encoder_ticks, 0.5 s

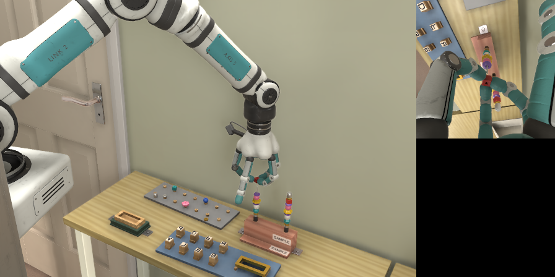R joints 46 49 86 0 45 39, 484 -436 175, 0 0 -100, 8 -100 0, 11, tips 0 -13 133, 98 -32 140, 8 12 133, -8 11 132, -100 -32 140. Torso joints 814. Base. Camera -585 -613 832, 86 25 -44, 28 -96 0
2570,2603,3025,2048,2562,2495,11,0,-13,133,98,-32,140,8,12,133,-8,11,132,-100,-32,140,814,0,0,2048

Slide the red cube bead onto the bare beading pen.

2570,2624,3016,2048,2550,2495,0,0,-10,131,98,-32,140,6,10,131,-6,9,131,-104,-34,136,813,0,0,2048
